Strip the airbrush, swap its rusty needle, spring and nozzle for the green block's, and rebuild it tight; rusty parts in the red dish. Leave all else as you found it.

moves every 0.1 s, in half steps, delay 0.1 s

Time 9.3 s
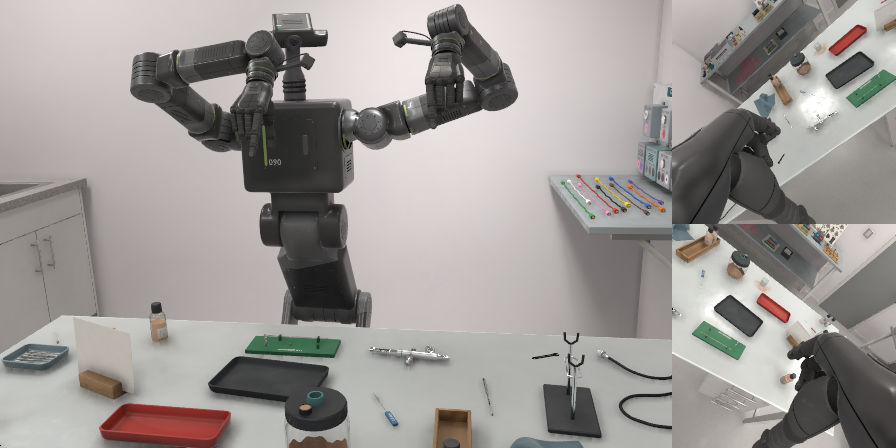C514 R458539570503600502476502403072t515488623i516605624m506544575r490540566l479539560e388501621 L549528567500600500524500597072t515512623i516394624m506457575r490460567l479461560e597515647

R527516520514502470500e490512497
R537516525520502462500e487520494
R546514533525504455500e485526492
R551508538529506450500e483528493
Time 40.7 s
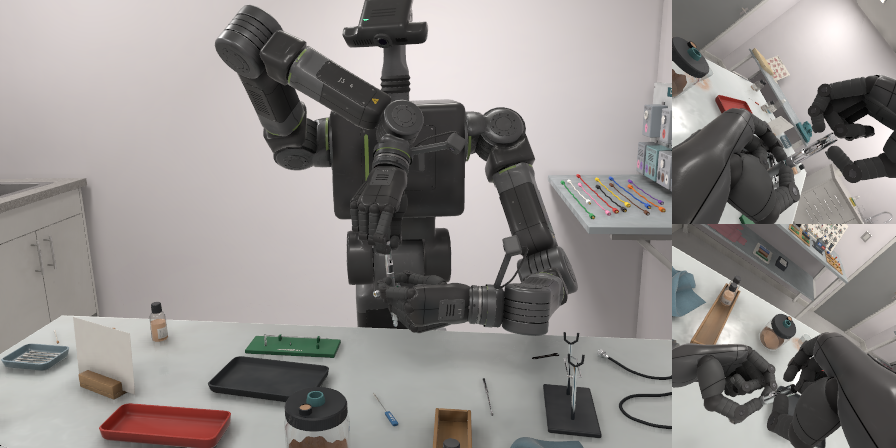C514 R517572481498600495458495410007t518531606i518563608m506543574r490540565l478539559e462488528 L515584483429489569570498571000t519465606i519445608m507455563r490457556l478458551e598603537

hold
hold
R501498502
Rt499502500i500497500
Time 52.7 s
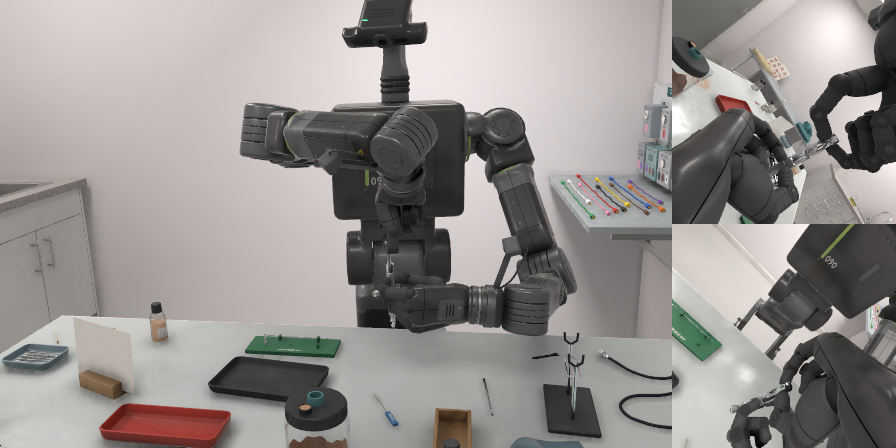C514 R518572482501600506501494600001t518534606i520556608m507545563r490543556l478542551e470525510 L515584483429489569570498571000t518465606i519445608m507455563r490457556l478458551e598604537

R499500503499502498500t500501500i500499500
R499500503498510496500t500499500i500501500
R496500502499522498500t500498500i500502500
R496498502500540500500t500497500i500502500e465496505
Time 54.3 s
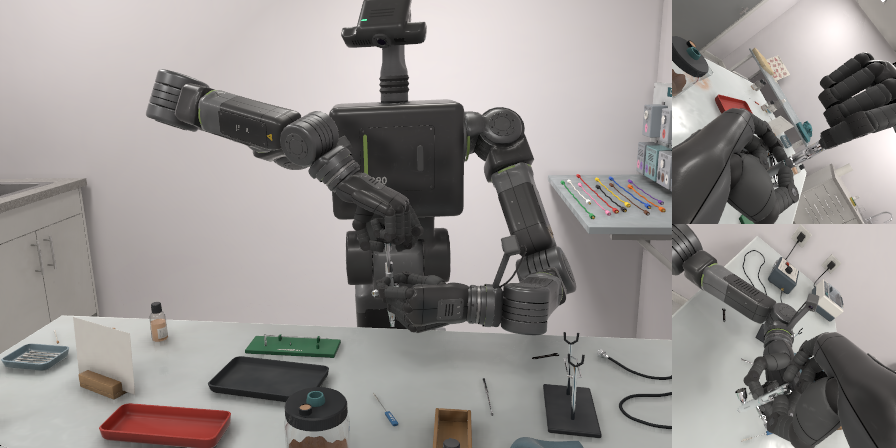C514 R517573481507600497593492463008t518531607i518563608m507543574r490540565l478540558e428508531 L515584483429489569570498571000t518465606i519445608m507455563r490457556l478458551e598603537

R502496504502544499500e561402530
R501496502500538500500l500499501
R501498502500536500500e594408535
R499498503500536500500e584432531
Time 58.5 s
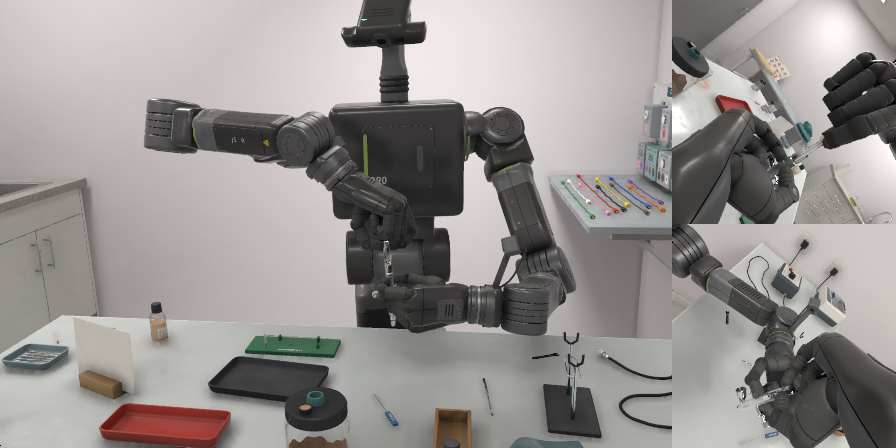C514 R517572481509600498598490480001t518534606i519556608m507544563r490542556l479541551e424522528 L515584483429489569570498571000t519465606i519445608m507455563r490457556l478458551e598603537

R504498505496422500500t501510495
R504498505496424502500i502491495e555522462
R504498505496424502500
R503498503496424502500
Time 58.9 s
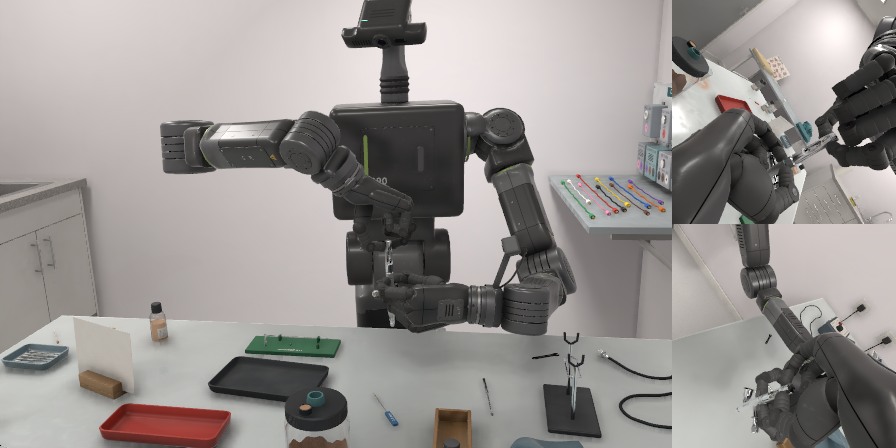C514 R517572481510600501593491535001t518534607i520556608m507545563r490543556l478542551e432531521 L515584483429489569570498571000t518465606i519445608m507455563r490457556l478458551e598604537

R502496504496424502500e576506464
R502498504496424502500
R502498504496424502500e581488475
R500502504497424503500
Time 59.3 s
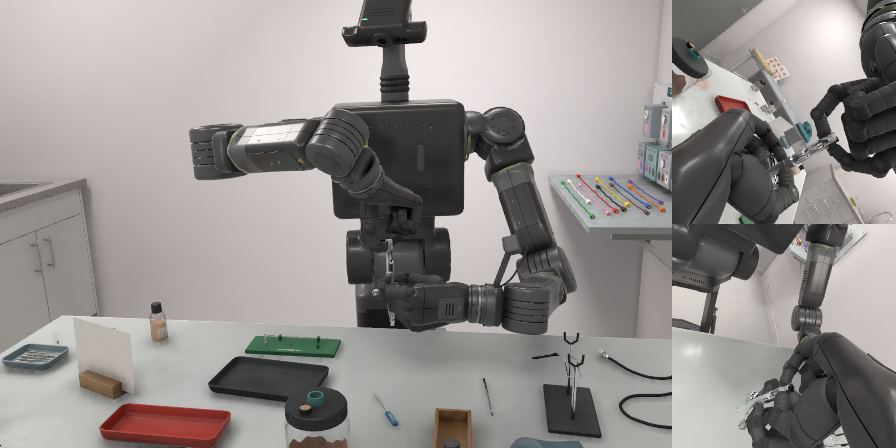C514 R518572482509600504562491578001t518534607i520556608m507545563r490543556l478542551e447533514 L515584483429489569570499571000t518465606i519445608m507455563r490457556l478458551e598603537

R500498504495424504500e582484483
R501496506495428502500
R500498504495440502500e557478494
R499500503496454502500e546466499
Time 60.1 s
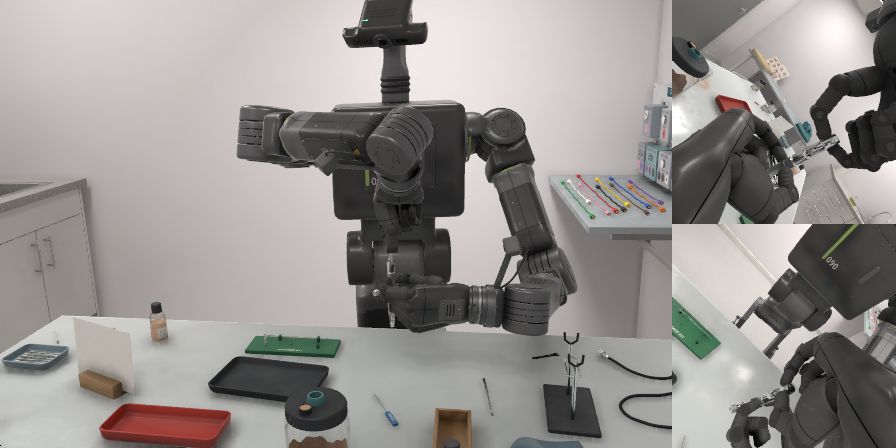C514 R518572482504600505500495600001t518534607i519556608m507545563r490543556l478542551e468526510 L515584483429489569570499571000t518465606i519445608m507455563r490457556l478458551e598604537

Ri501497498l500500501
Rt500502499i500498499
R499498503497502499500t499500500i499500500l500500499
R499498503498514496500t500499500i500501500l500500499
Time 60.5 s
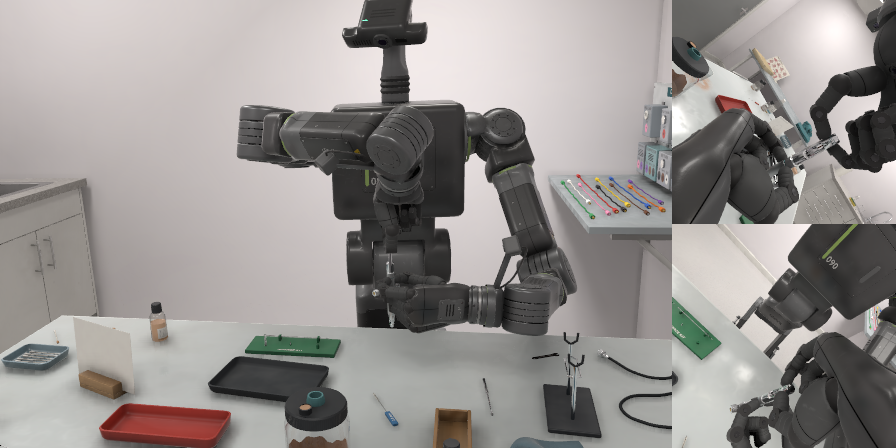C514 R518572482504600505500495600001t519534606i519556608m507545563r490543556l478542551e468526510 L515584483429489569570499571000t518465606i519445608m507455563r490457556l478458551e598604537

R497498503499530498500t500498500i500502500
R499498503502550499500t500497500i500503500e457500506
R499498503504572498500t500495501i499504500
R498498501503592497500t500496500e407498522
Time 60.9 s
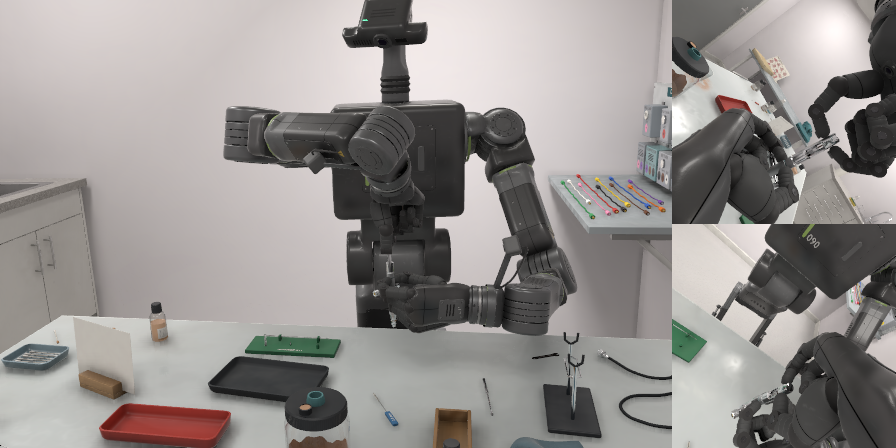C514 R518572482506600504527495596005t518531607i518559608m507545563r490544556l478542550e462526511 L515584483429489569570499571000t518465606i519445608m507455563r490457556l478458551e598604537

R497498499505606496500t500499500i500504500m500499503r500498502l500500502
R497496499505614496500t500502500i500502500m500499506r500499504l501499503e385486547
R498498501505618496500t499502500r500499504l501498506
R498498501505616496500m499500506r500498506l501499503e406466559
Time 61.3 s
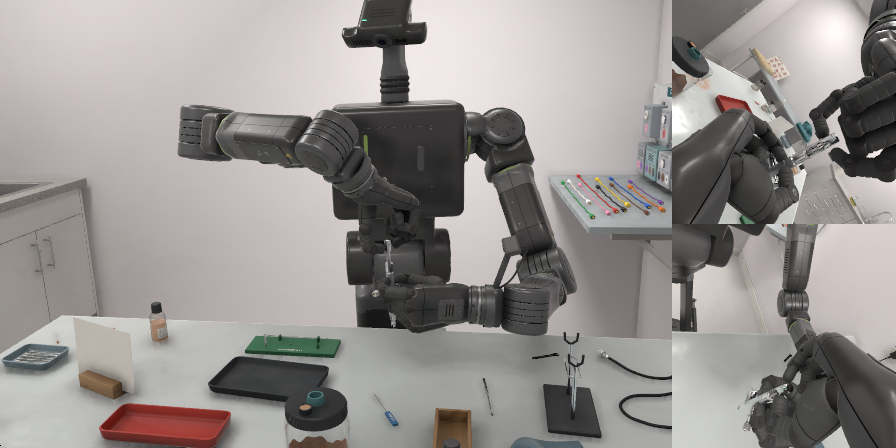C514 R518572481509600501585492551009t518530607i518563608m507544567r490542558l478541553e441525517 L515584483429489569570498571000t518465606i519445608m507455563r490457556l478458551e598604537

R498498501505614496500m499500506r500499504l501498503
R498496501503602497500r500501503l501499503e459424555
R501496502503588497500m500500502r500500502l501499503
R503496503502576499500m500500501r500500502l500500502
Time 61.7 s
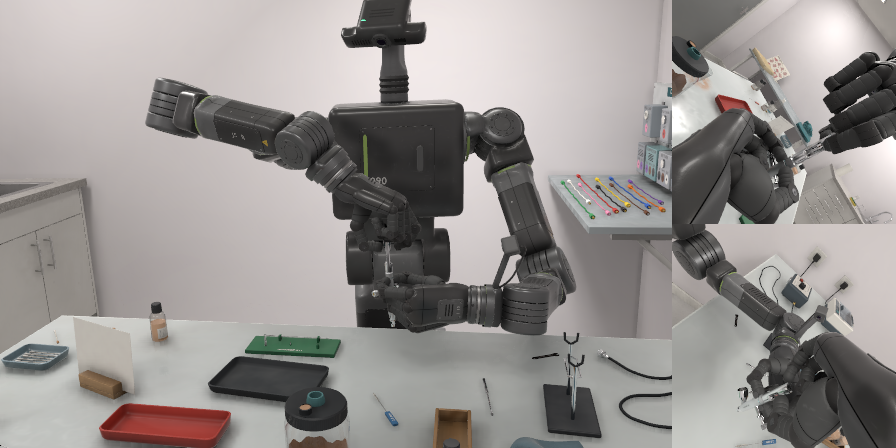C514 R517572481510599496597490477008t517531607i518563608m506544573r490542563l479539557e427514529 L515584483429489569570498571000t518465606i519445608m507455563r490457556l478458551e598603537

R503498503502566499500l500500502e554380537
R502498504501546497500m500500501r500499501
R501498502501532497500r500499501e562418527
R498498501502526499500
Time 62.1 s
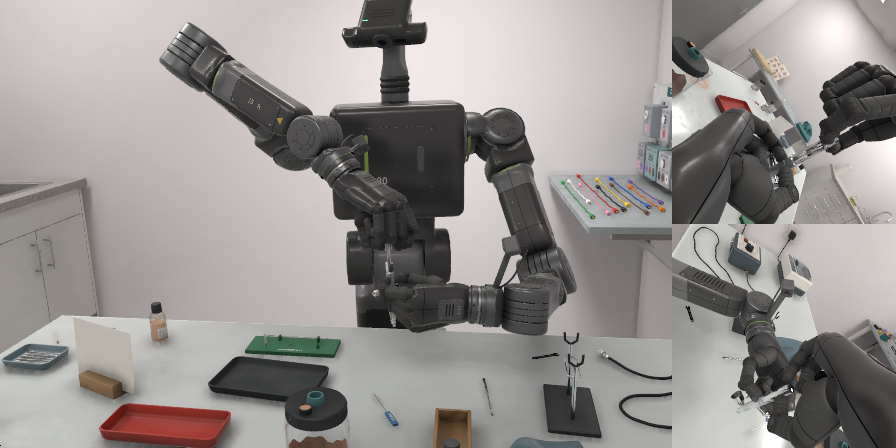C514 R517572481509599494580489441008t517531607i518563608m506544574r490541565l479539559e434493536 L515584483429489570570498571000t518465606i519445608m507455563r490457556l478458551e598604537

R498496501500526500500e569438522
R500498504503526501500e551458517
R500498504503524501500e530478509
R499498503502526499500e510494502
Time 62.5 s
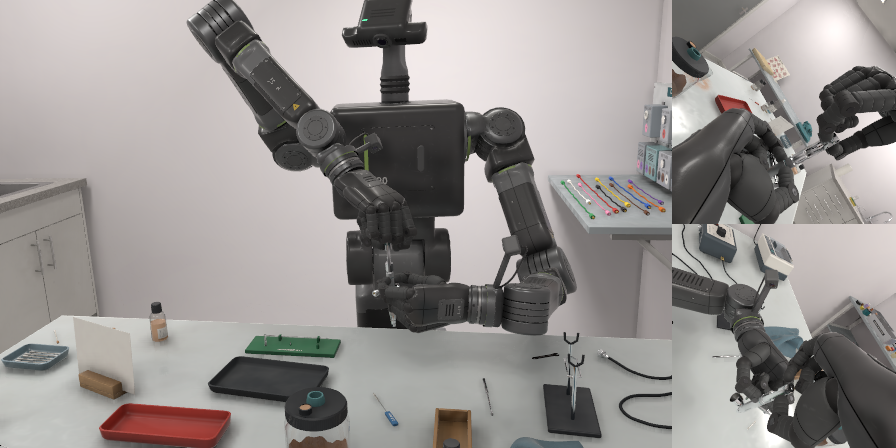C514 R517572481508599494568490427008t517531607i518563608m506544574r490540566l479539560e447480541 L515584483429489570570498571000t518465606i519445608m507455563r490457556l478458551e598603537

R501498502501526497500
R501498502501532497500
R499498503502558499500
R499496503502584499500e532500484
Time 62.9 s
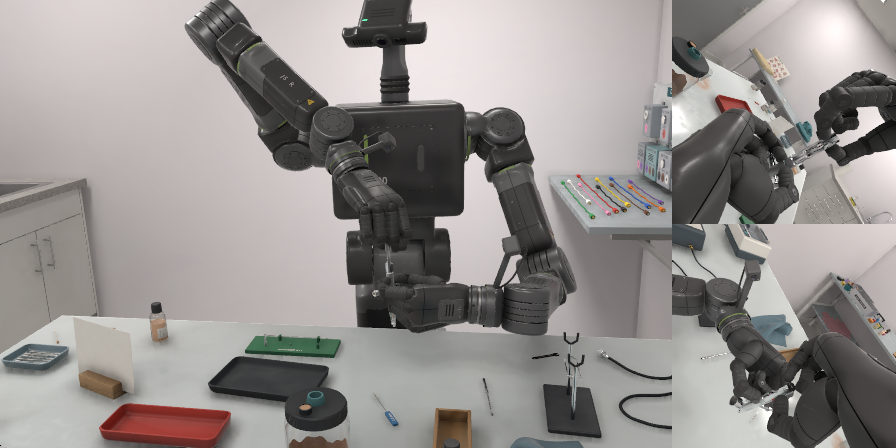C514 R516572481507599493550490414008t517531607i518563608m506544574r490540566l479539560e446481540 L515584483429489569570498571000t518465606i519445608m507455563r490457556l478458551e598603537

R502498504504600498500e553504472
R502498504504610498500e561520455
R502500504505600498500e552534449
R500498504504578498500e541538453
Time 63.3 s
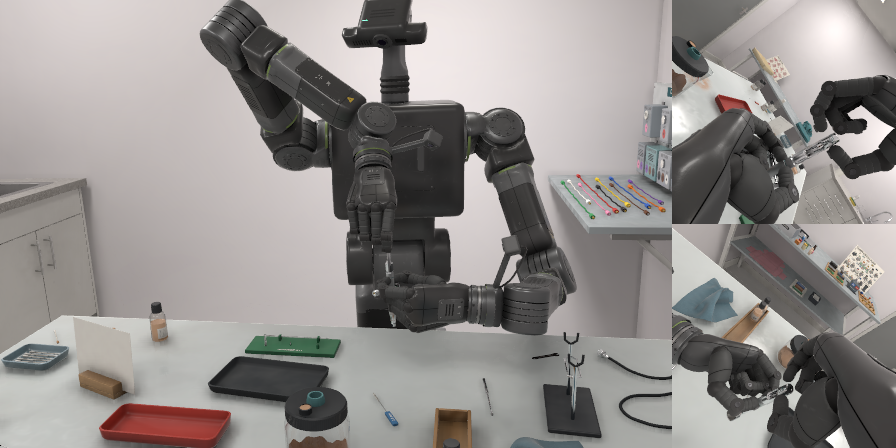C514 R516572481503600491481492402008t517531607i518563608m506544574r490540566l479539560e454483534 L515584483429489569570498571000t518465606i519445608m507455563r490457556l478458551e598604537

R498500505503546501500
R499500507503520501500e511514486
hold
hold
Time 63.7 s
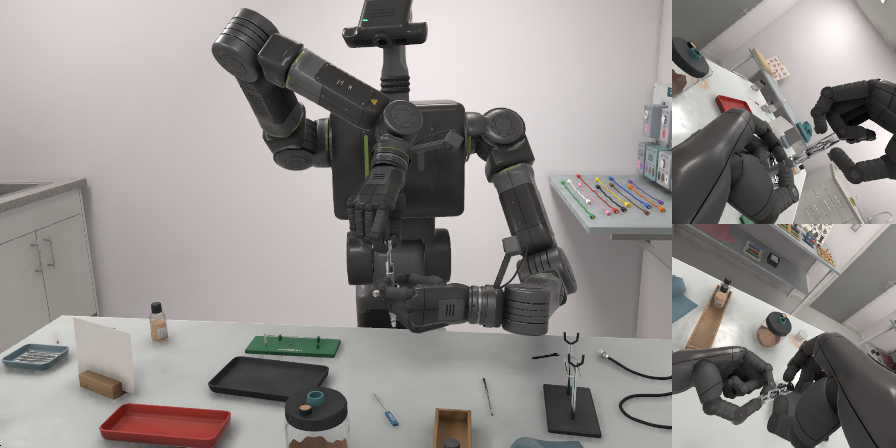C514 R516572482501600493454494412008t517531607i518563608m506544574r490540566l479539560e460489528 L515584483429489569570498571000t518465606i519445608m507455563r490457556l478458551e598603537

hold
hold
R497498499499496498500t500505500i500495500
R497496499501494497500
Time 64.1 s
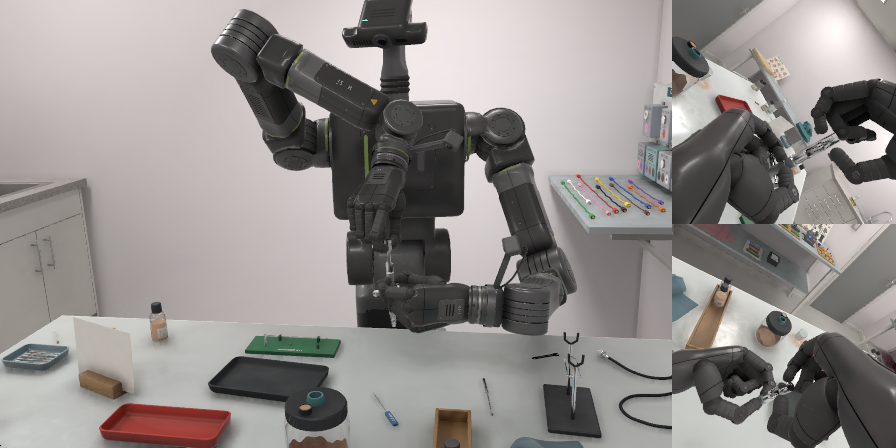C514 R516572482501600493454494411008t517531607i518563608m506544574r490540566l479539560e460489528 L515584483429489569570498571000t518465606i519445608m507455563r490457556l478458551e598604537

R498496501502492499500i500495500
R499498503500490500500t500498500i501494500
R499498503498480501500t500497499i500497499
R499498503498466501500t501501498i501497498m500500499l500500499
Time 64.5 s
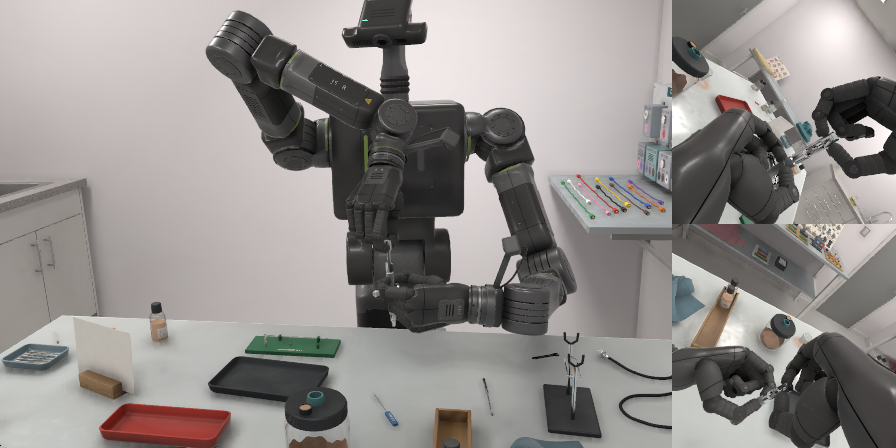C514 R516572481503600493460495408002t517533607i518557609m506544574r490540566l479539560e457489528 L515584483429489569570498571000t519465606i519445608m507455563r490457556l478458551e598604537

R500498500497446499500t501507496i501496496m500500497r500500497l501500498
R500498500497432499500t501510496i502493495l501500497e430516516
R498498501496426500500t500508497m500500497r500500497
R499496503496426500500t500508497i501491496m500500497r500500497l501500497
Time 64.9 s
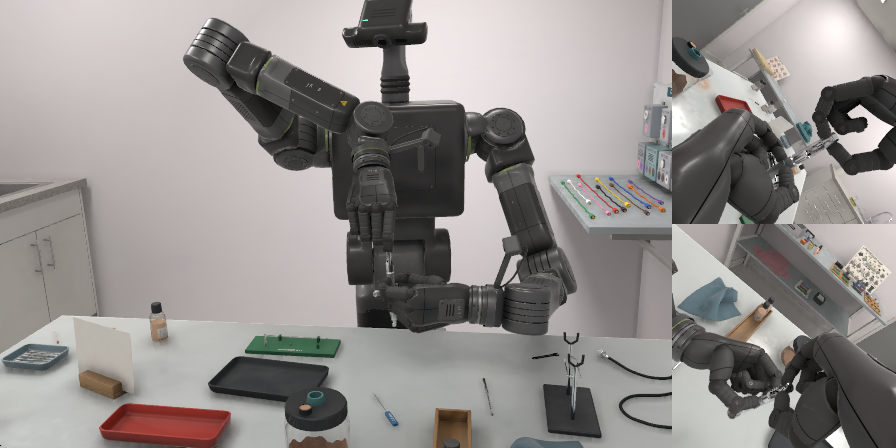C514 R516572481505600493499493400001t518534606i519556607m506544571r490540563l479539557e446492530 L515584483429489569570498571000t519465606i519445608m507455563r490457556l478458551e598604537

R501498502496424500500m500500497r500500497e434526519
R503498501496426500500t501509496m500500497r500500497l500500498
R503498501496430500500i502491495m500500497r500500497l500500498
R503498501496436502500
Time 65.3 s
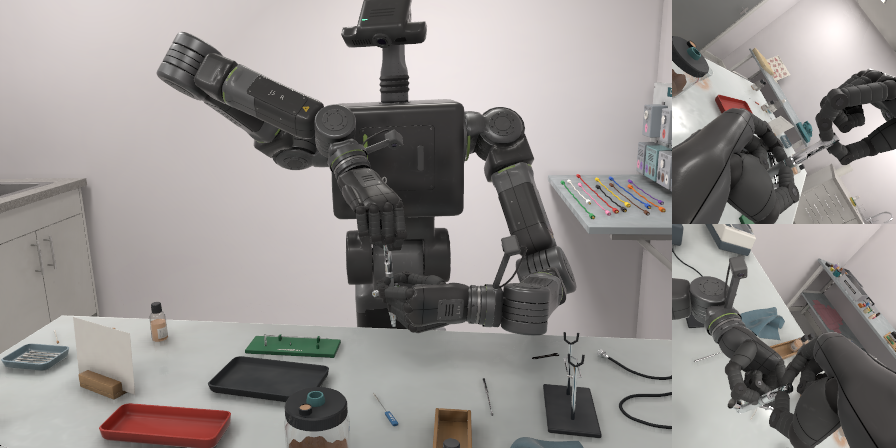C514 R516572481508599494550491414000t518534606i519556608m506544568r491540560l479539554e433496534 L515584483429489569570498571000t518465606i519445608m507455563r490457556l478458551e598603537

R503498501496440502500m500500497r500501498l500501498e465548496
R503498501496442500500e458584484
R501498502496440500500e459608477
R500498500496434502500m500501498r499501499l500501499
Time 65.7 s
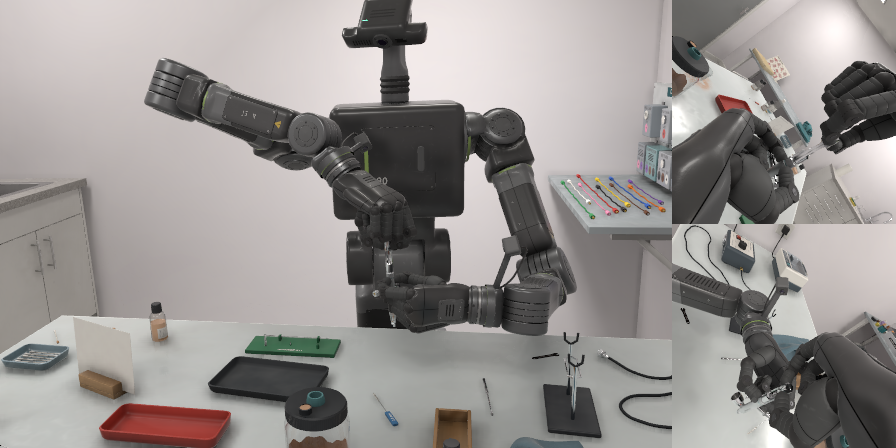C514 R517572481510599496581489443000t518534606i519556608m506544564r491541558l479540552e426507533 L515584483429489569570498571000t518465606i519445608m507455563r490457556l478458551e598604537

R501498502496426502500
R504498505496422500500
R504498505496422500500r500501499l500501499
R504498505496424500500
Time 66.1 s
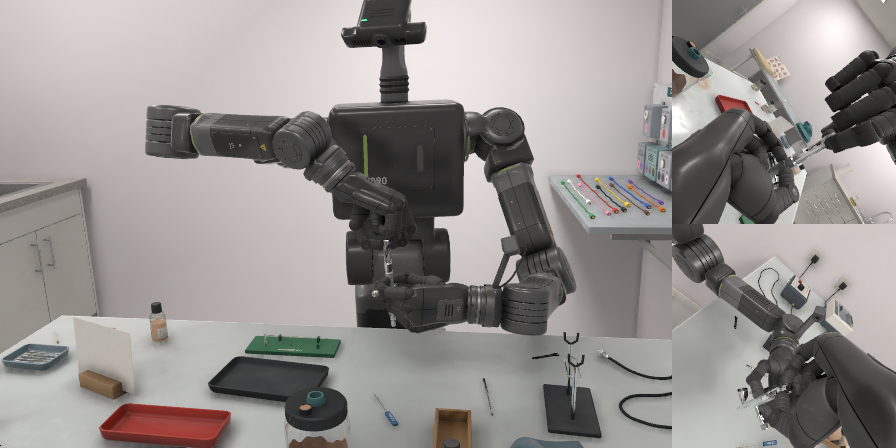C514 R517572481511599499599489491001t518534606i519556608m506545563r490541557l478541552e424525527 L515584483429489569570498571000t519465606i519445608m507455563r490457556l478458551e598603537

R504498505496424500500
R503498503496424500500e562516462
R503498503495422502500
R502498504495422502500
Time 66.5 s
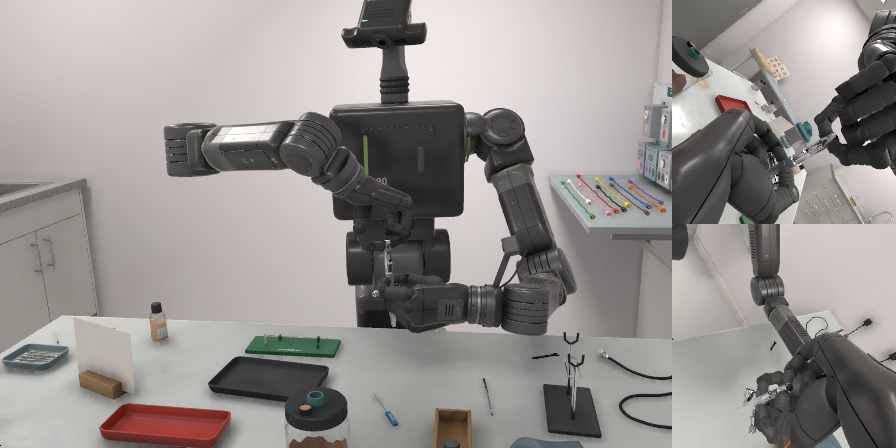C514 R517572481512599502589488544001t518534606i519556608m506545563r490542556l478541551e434532519 L515584483429489569570498571000t519465606i519445608m507455563r490457556l478458551e598604537

R502496505495424502500
R502500505496424502500e580496473
R500498504496424502500e583484476 Lt501481491
R500498504495424502500
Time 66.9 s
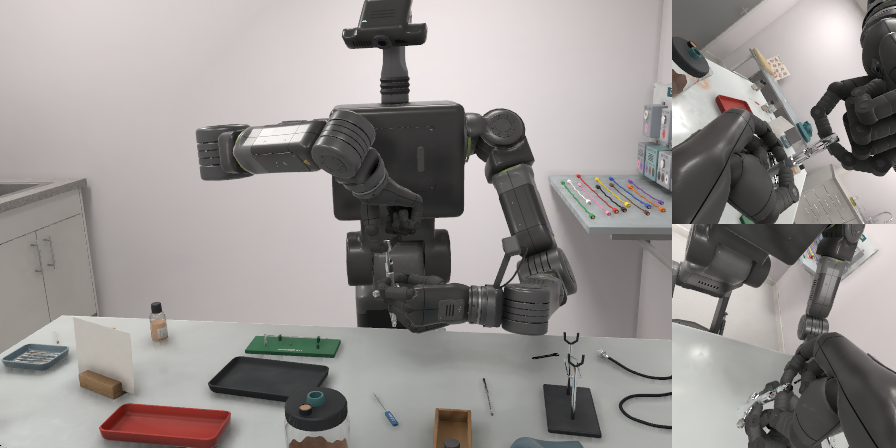C514 R517572482509599505553491584001t518534606i519556608m506545563r490542556l478541551e450533513 L515584483429489569570498571000t518465606i519445608m507455563r490457556l478458551e598604537

R500500504495426502500e577490486
R500498504496436502500e563476494
R499498503496452502500e547458501
R499498503498472501500
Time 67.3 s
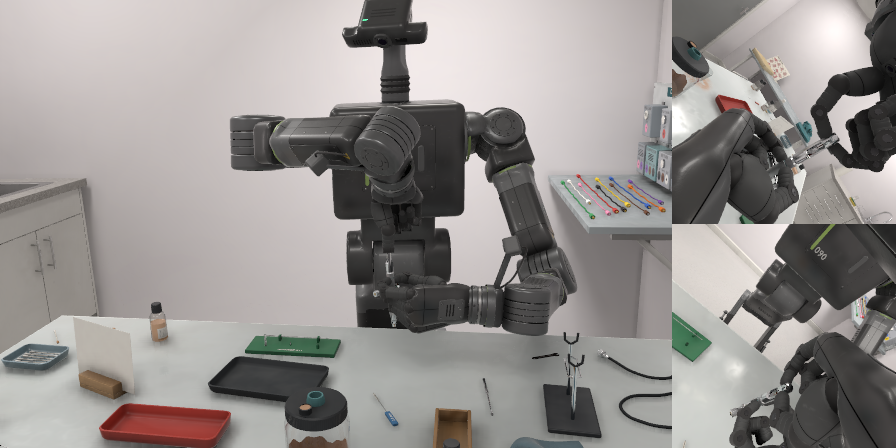C514 R517572482506600506504494600001t518534606i519556608m506545563r490542556l478541551e466527510 L515584483429489569570498571000t518465606i519445608m507455563r490457556l478458551e598603537

hold
R496498502500498500500
hold
R499498503
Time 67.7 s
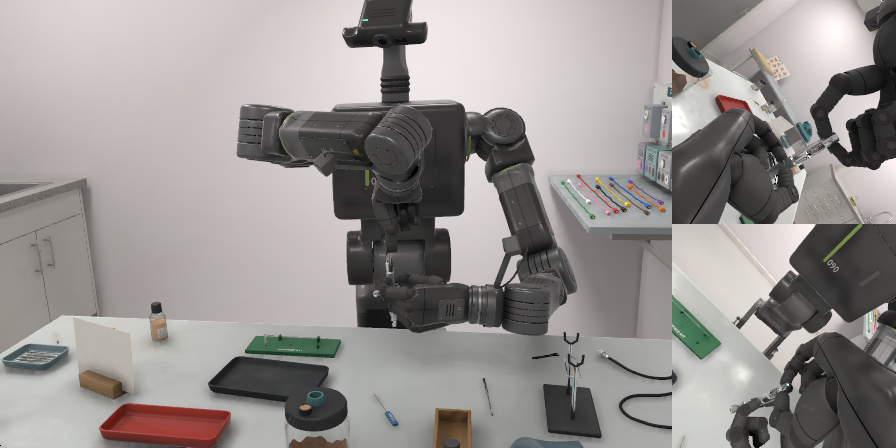C514 R517572482505600506498494600001t518534606i519556608m506545563r490542556l478541551e468526510 L515584483429489569570498571000t518465606i519445608m507455563r490457556l478458551e598603537

R500498504498502501500t501505497i501495497
R500498504497504499500t500501500i500499500
R499498503497510499500t500499500i500501500
R498498501499524498500t500498500i500502500
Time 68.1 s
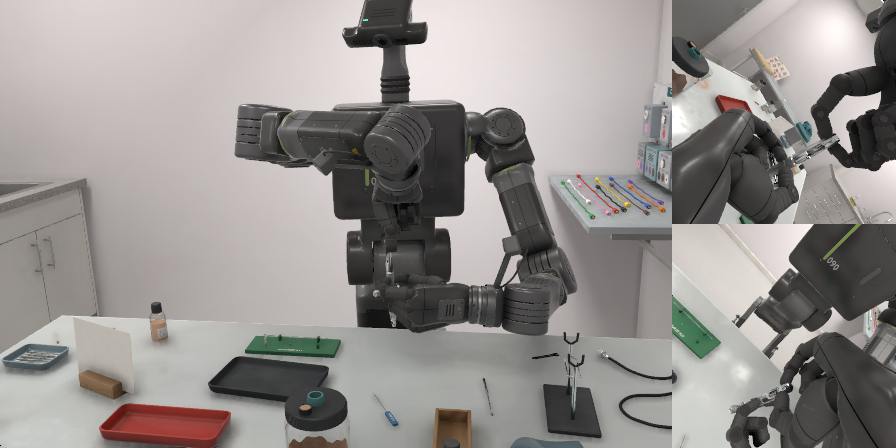C514 R517572482506600505501495600001t518534607i519556608m506545563r490542556l478541551e467526510 L515584483429489569570498571000t518465606i519445608m507455563r490457556l478458551e598603537

R501498502502542499500t500497500i500502499e469500503
R498498501504566498500t500497501i500503500
R498498501504586498500t500497500i499504500e418498517
R498500501505604498500t500499500
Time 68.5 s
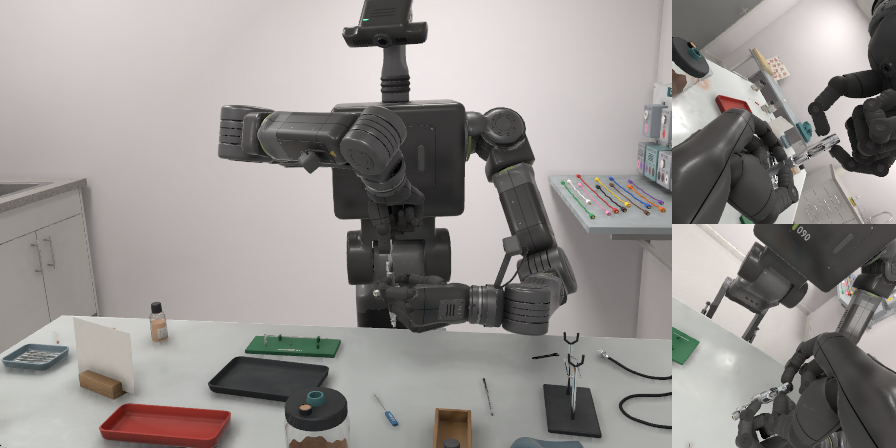C514 R518572482507600504536494593006t518531607i519559608m506545563r490542556l478541551e460526511 L515584483429489569570498571000t518465606i519445608m507455563r490457556l478458551e598603537

R498498501506614495500i499503500m500499504r500499502l500499502
R498496501506618495500t500501500m500499506r500498506l501498505
R498496501505616496500m500500506l500499504
R498496501505610496500m500500506
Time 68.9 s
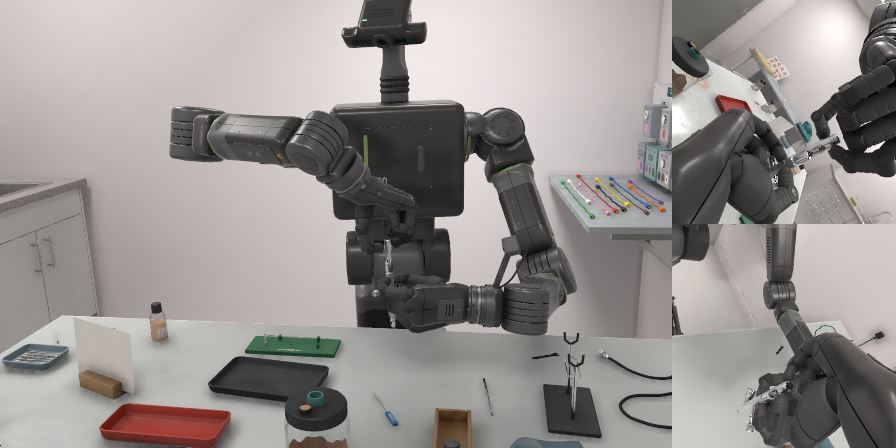C514 R517572481510599501592490538008t518530607i518563608m506544567r490540560l478540554e437525519 L515584483429489569570498571000t518465606i519445608m507455563r490457556l478458551e598604537

R498496501505604496500m500500505r500500502l500500502e442442556
R501496502505590496500m500500504r500500502
R501496502503576497500r500500502
R503498503504570498500r500500502l500500502e524396535
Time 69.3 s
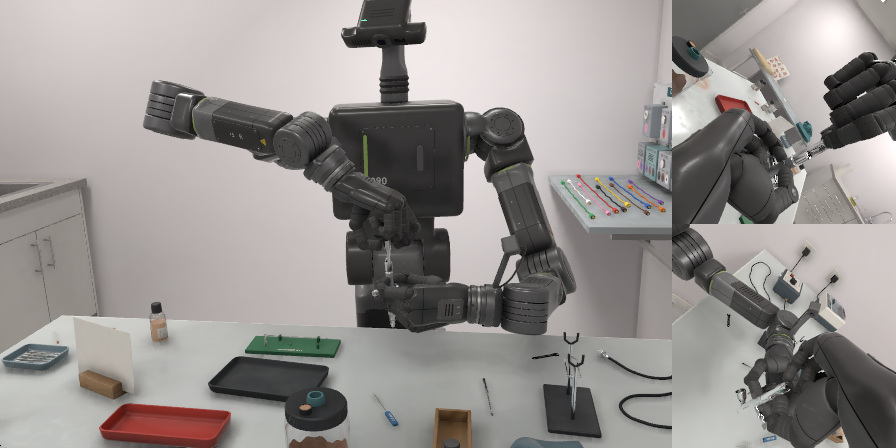C514 R517572481511599496595488471008t518531607i518563608m506544573r490540563l478540557e425515530 L515584483429489569570498571000t518465606i519445608m507455563r490457556l478458551e598604537

R502498504502554499500m500500501r500500502
R502498504502540499500r500500502
R501498502502532499500l501500501
R501498502502528499500e569420522
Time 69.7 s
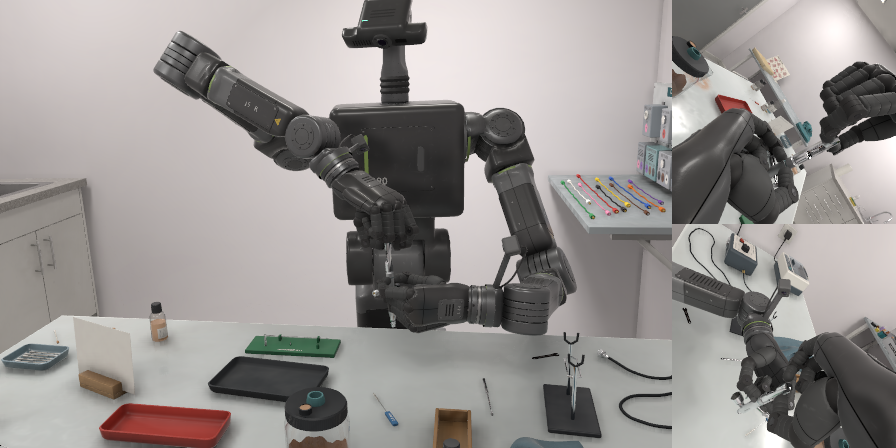C514 R517572481511599494578488439008t518531607i518563608m506544574r490540566l478540558e431496536 L515584483429489570570498571000t518465606i519445608m507455563r490457556l478458551e598604537

R501496502502528499500e584416526
R499496503502528499500l500499501e571438523
R500498504503528501500e527480507
R502500504502528499500
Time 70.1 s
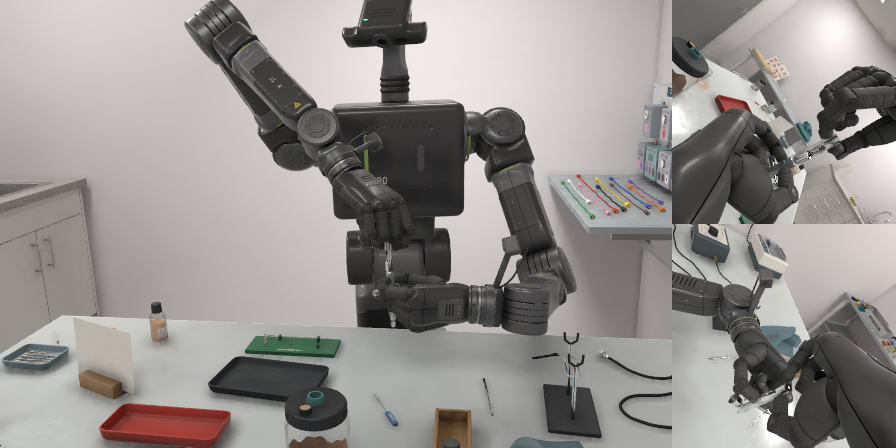C514 R517572481509599493563489423008t518531607i518563608m506544574r490540566l479539560e446480541 L515584483429489570570499571000t518465606i519445608m507455563r490457556l478458551e598603537

R498498501502544499500e485518487
R496498502504570498500
R499496503505592498500e550492484
R502496505505606498500
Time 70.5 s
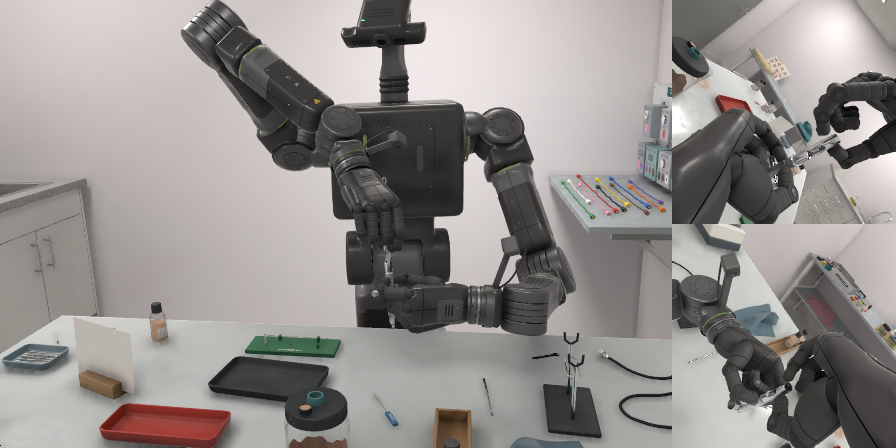C514 R516572481508599492531490405008t518531607i518563608m506544574r490540566l478539560e445483539 L515584483429489569570498571000t518465606i519445608m507455563r490457556l478458551e598603537

R504496505504610498500e579504465
R504498505504592498500e550532454
R500502504505568498500e529538457
R495500504504536500500
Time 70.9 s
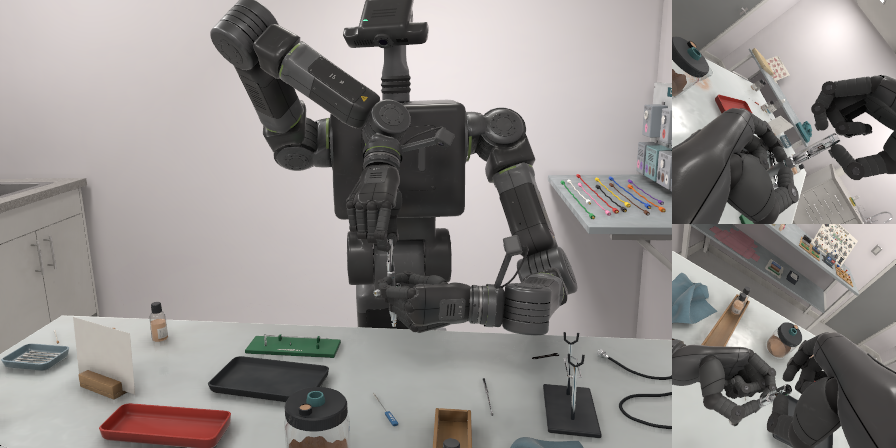C514 R516572481504600491463493407008t518531607i518563608m506544574r490540566l478539560e458484533 L515584483429489569570499571000t518465606i519445608m507455563r490457556l478458551e598603537

hold
hold
hold
hold
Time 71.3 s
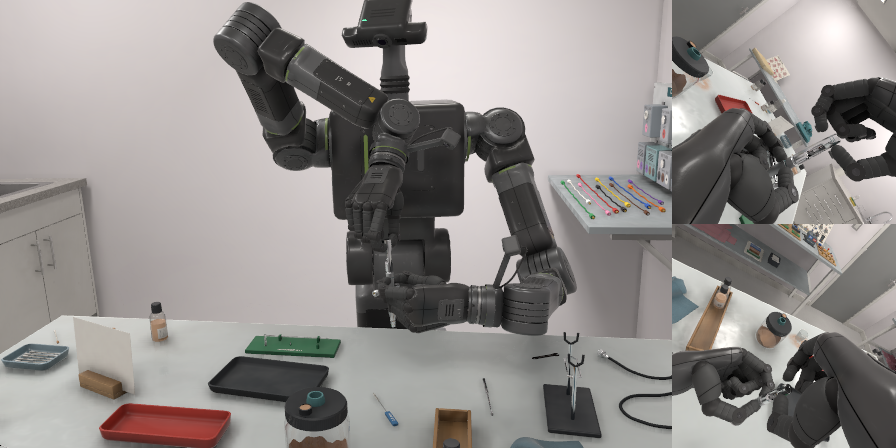C514 R516572482503600492454494411008t518531607i518563608m506544574r490540566l478539560e461486530 L515584483429489569570498571000t518465606i519445608m507455563r490457556l478458551e598603537

R501500502
Rt500504500i500496500e496508495
R501498502498498501500t500505500i500495500
R501498502499496503500i500495500e489514490
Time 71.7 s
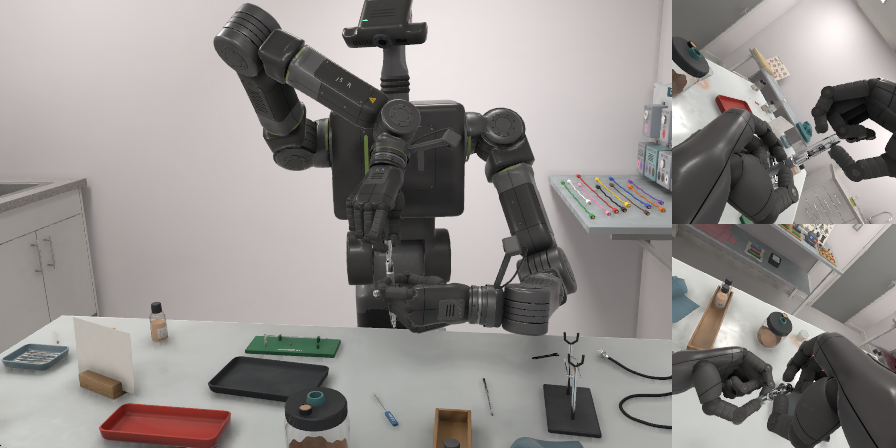C514 R516572481503600492455494411005t518532607i518561608m506544574r490540566l478539560e461486530 L515584483429489569570498571000t518465606i519445608m507455563r490457556l478458551e598604537

R502498504499492503500t500499500i501494500e484516489
R499498503500488500500t500497500i501494500
R499498503498476501500t500500498i500498498
R499498503498462501500t500506496i500497496m500500497r500500498l501501498
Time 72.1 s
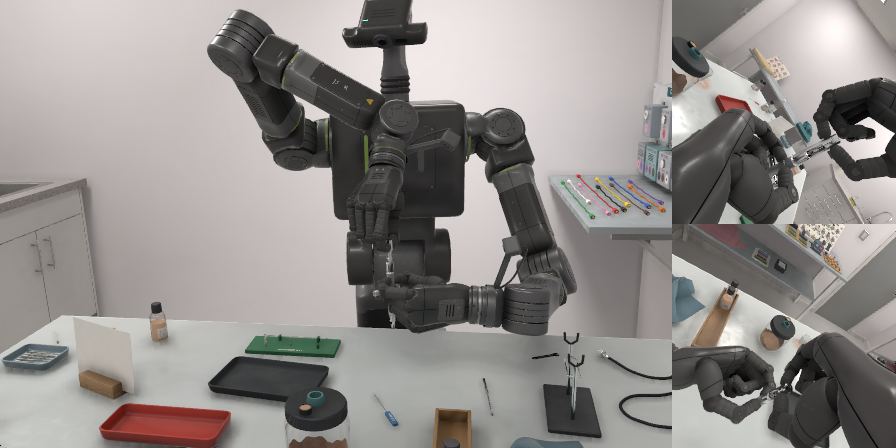C514 R516572482502600492461493408003t518532607i519555609m506544574r490540566l478539560e458489528 L515584483429489569570498571000t518465606i519445608m507455563r490457556l478458551e598604537

R501498502498446501500t501511495i501495495r500500497
R500498500497432499500i501494496m500500497l501500497
R500498500496426500500i502492496m500500497r500500497l501500497
R498498501496426502500m500500497r500500497e428524519
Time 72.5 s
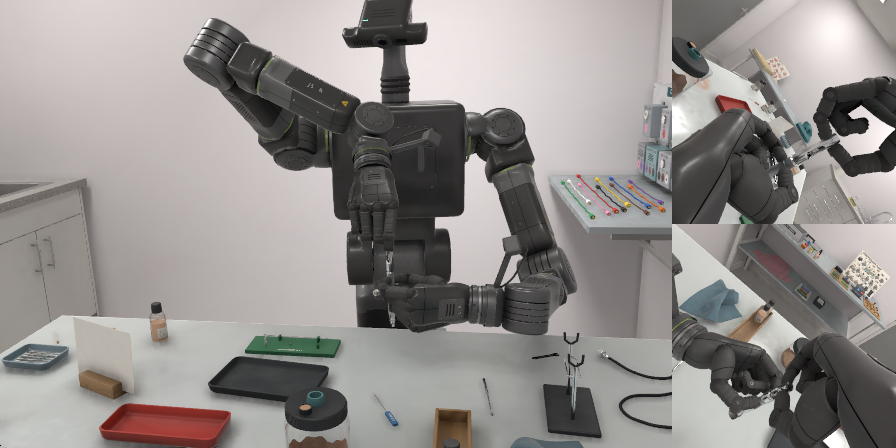C514 R516572481505600492501492400001t518535605i519557607m506544571r490540563l479539557e446492530 L515584483429489569570498571000t518465606i519445608m507455563r490457556l478458551e598604537

R500496500496426502500m500500497r500500497l500500498
R503496501496426502500i501491496m500500497r500500497l500500498e450516520
R503498501496430502500
R503498503496436502500m500500497r500501497l500501498
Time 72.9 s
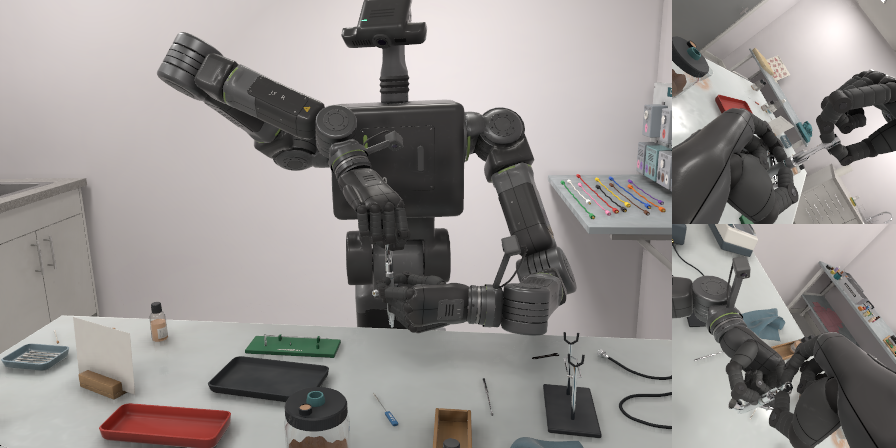C514 R516572481507599493552490415000t518535606i520556608m506544567r490540560l479539554e434497534 L515584483429489569570498571000t518465606i519445608m507455563r490457556l478458551e598603537

R503498501496442502500e468540497
R503498501496444502500t501509496m500500497l500501498e460572485
R503498501498440501500e458604475
R501498502498434501500m500501498r499501499l500501499e468612473
